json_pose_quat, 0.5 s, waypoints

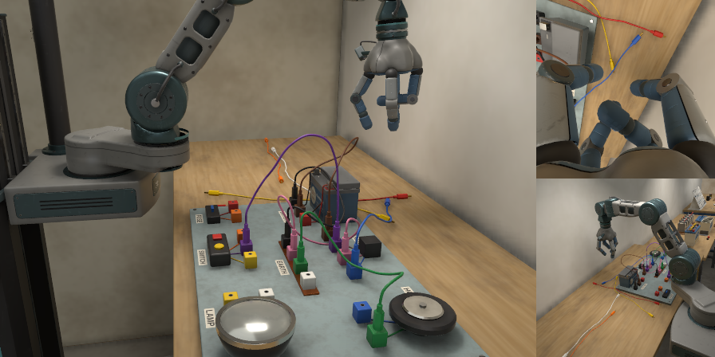R 660 -142 1056, 9 -5 -99, 89 -44 11, 10, tips 0 -52 158, 22 0 157, 0 -23 109, -22 0 157. Base. Camera 250 -1026 1247, 16 93 -32, 99 -17 1
{"arm": {"position": [0.660, -0.142, 1.056], "rotation": [0.048, 0.849, 0.525, 0.026], "gripper": 0.010, "thumb": [0.000, -0.052, 0.158], "index": [0.022, 0.000, 0.157], "middle": [0.000, -0.023, 0.109], "ring": [-0.022, 0.000, 0.157]}, "base": [0.000, 0.000, 0.000]}

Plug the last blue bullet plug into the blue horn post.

{"arm": {"position": [0.672, -0.122, 0.997], "rotation": [0.045, 0.990, 0.130, 0.012], "gripper": 0.009, "middle": [0.000, -0.023, 0.110], "ring": [-0.022, 0.000, 0.158]}}
